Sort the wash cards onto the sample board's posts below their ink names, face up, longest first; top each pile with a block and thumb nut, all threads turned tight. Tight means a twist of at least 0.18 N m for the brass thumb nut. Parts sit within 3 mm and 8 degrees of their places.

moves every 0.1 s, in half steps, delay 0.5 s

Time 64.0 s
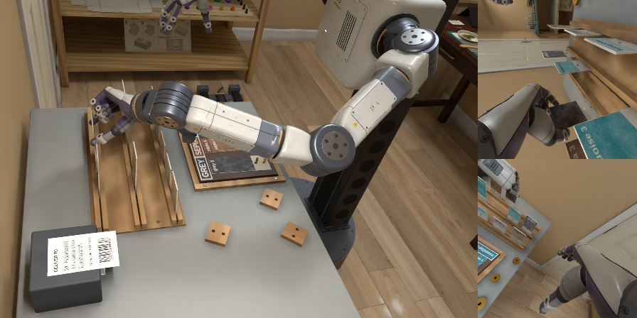C542 R490635521500600500405500470096t515488623i521606624m504606625r487607622l472604602e509601610 L450655430426564478528500404033t515488624i515423625m506456569r490460561l479460556e570636414

L502476500502500496500
L504450500503500490500
L520422502507500479500
L543414507510500463500
L571428510515500453500e496434481
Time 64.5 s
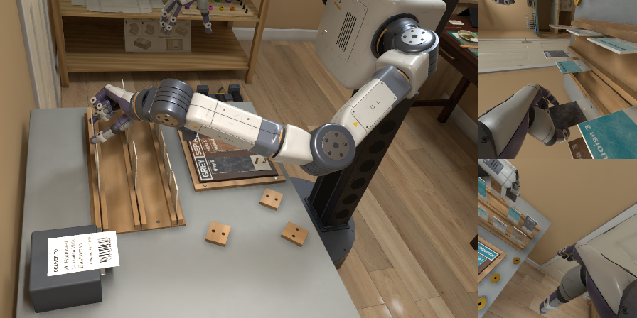C542 R490635520500600500405500470096t515488623i521606624m504606625r487607622l472604602e509601610 L450655430426564478528500404034t515488624i515423625m506455566r490459559l479459553e570636414

L591460513516500448500
L599488512516500446500
L597506513516500446500
L593520513517502444500
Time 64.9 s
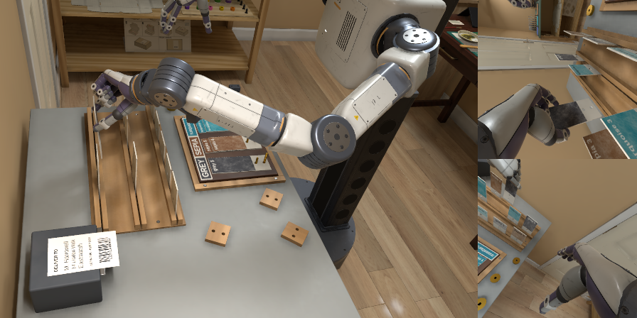C542 R490635520500600500405500470096t515488623i521606624m504606625r487607622l472604602e509601610 L455641431437575482528500404034t515488624i515423625m506455566r490459559l479459553e567626413

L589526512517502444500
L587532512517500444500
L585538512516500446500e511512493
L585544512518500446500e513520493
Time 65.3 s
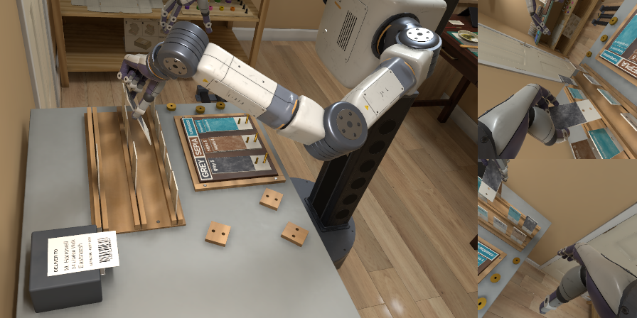C542 R490635520500600500405500470096t515488623i521606624m504606625r487607622l472604602e509601610 L475637434469594491528500404034t515488624i515423625m506455566r490459559l479459553e569620409

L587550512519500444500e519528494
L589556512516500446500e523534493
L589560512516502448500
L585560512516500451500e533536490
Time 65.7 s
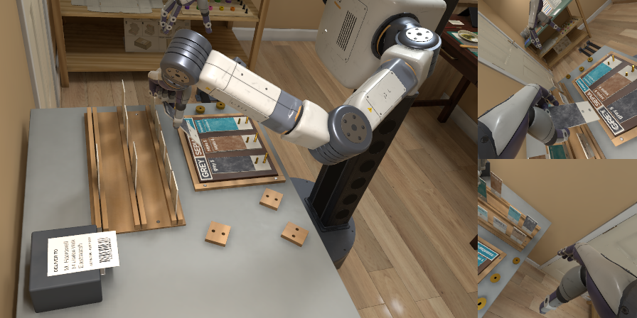C542 R490635521500600500405500470096t515488623i521606624m504606625r487607622l472604602e509601611 L495643437507600502528500404034t515488624i515423625m506455566r490459559l479459553e571621407

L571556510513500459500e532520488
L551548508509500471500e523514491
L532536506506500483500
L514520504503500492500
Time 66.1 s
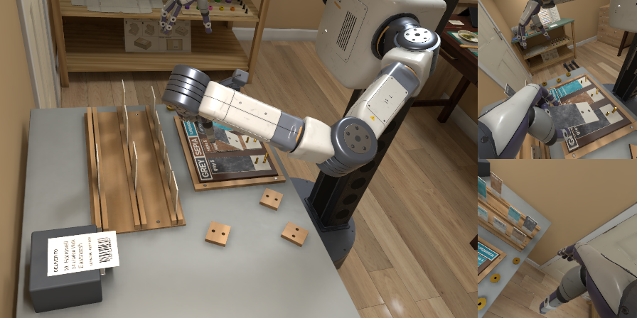C542 R490635520500600500405500470096t515488623i521606624m504606625r487607622l472604602e509601611 L513652439540591512528500404034t515488624i515423625m506455566r490459559l479459553e575626406

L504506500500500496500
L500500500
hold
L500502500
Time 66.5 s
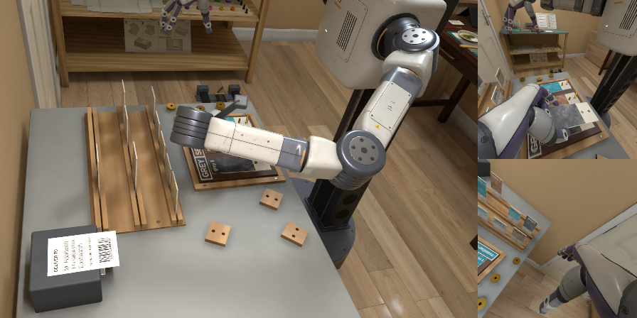C542 R490635520500600500405500470096t515488623i521606624m504606625r487607622l472604602e509601611 L527663441562576519528501404034t515488624i515423625m506455566r490459559l479459553e582632404

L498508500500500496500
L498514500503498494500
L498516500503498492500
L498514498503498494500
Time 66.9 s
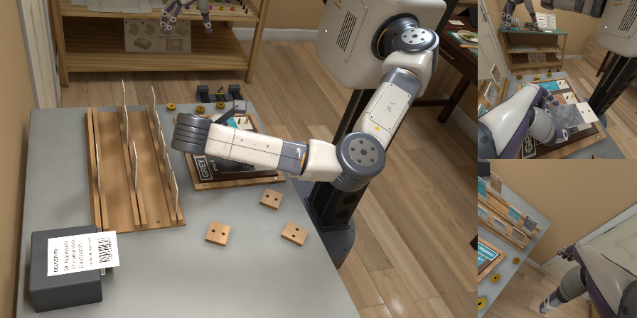C542 R490635521500600500405500470096t515488623i521606624m504606625r487607622l472604602e509601610 L528664441563575519528501404034t515488624i515423625m506455566r490459559l479459553e582632404

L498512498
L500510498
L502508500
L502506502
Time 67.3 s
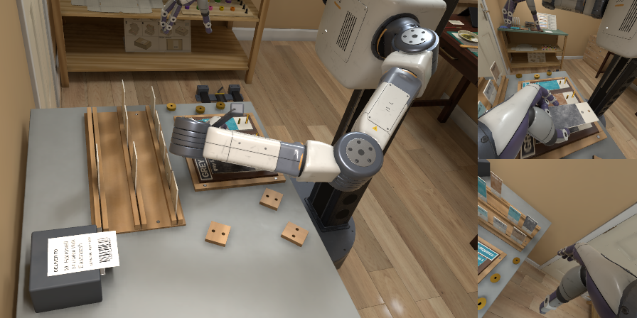C542 R490635521500600500405500470096t515488623i521606624m504606625r487607622l472604602e509601610 L528666441565573520529501404034t515488624i515423625m506455566r490459559l479459553e581633404

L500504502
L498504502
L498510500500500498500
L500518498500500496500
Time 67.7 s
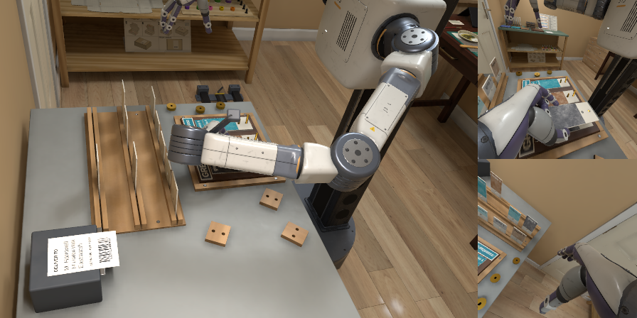C542 R490635520500600500405500470096t515488623i521606624m504606625r487607622l472604602e509601610 L528668441567571521529501404034t515488624i515423625m506455566r490459559l479459553e580634405

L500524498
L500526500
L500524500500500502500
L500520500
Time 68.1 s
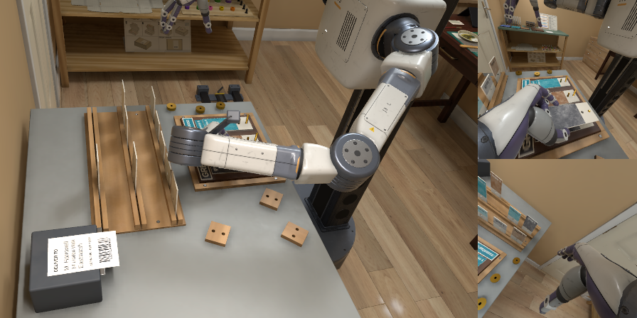C542 R490635520500600500405500470096t515488623i521606624m504606625r487607622l472604602e509601610 L528670441567571521529501404034t515488624i515423625m506455566r490459559l479459553e580635406

hold
hold
hold
L500502500t501495500i500504500
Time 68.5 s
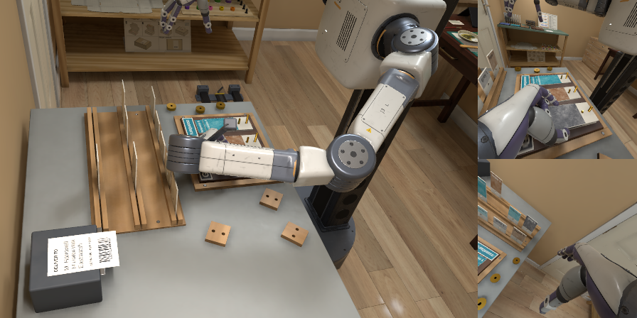C542 R490635520500600500405500470096t515488623i521606624m504606625r487607622l472604602e509601610 L528675441568570521529501404034t515488624i515423625m506455566r490459559l479459553e580637407

Lt500498500i500501500
L498494502498500502500t500501500i500499500
L498482502498500504500t500504500i500497500
L498472502499500506500t500505500i500495500
L493464505497500510500t500505500i500494500m500501504r500500502l500500502
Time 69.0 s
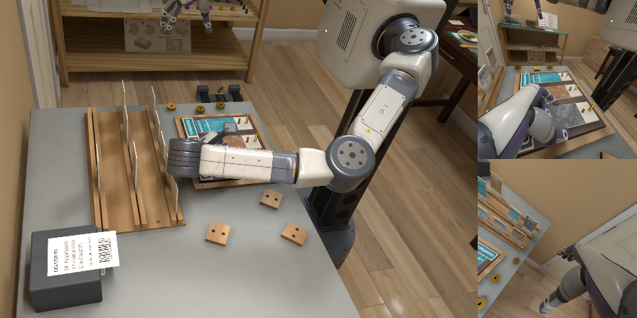C542 R490635520500600500405500470096t515488623i521606624m504606625r487607622l472604602e509601610 L528676441567571521529501404034t515488624i515423625m506455566r490459559l479459553e580637407

L473446523491500527500t500502500m500501505r500502503
L451430543487500547500m500500505r500502503
L437430557483500558500t500499500i500499500m500500504r500501503l500500502e493466491
L431444560481500562500m500500503e486470496
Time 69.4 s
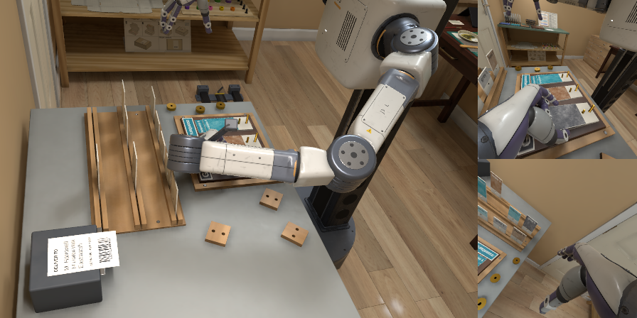C542 R490635520500600500405500470096t515488623i521606624m504606625r487607622l472604602e509601610 L527674441566572521529501404037t515490624i515420625m506455566r490459559l479459553e580637407

L429458560481500562500r500500502l500500502e488480501
L429466558481500562500r500500502
L427472556480500564500
L427480554482500564500r500499501l501502502
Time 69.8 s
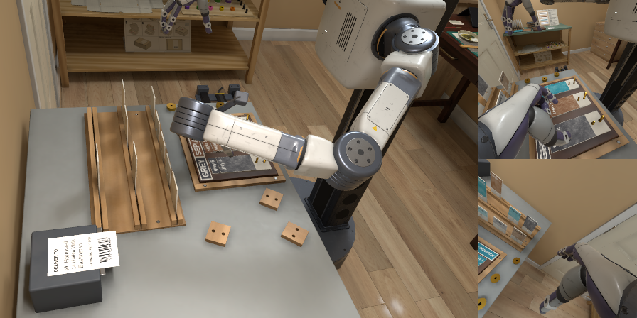C542 R490635520500600500405500470096t515488623i521606624m504606625r487607622l472604602e509601610 L519663447547587515529501404043t515493624i515415625m506456572r490461563l478459555e580633405

L421488553482500566500
L418496551480500566500
L412504548480500564500
L410512544481500562500
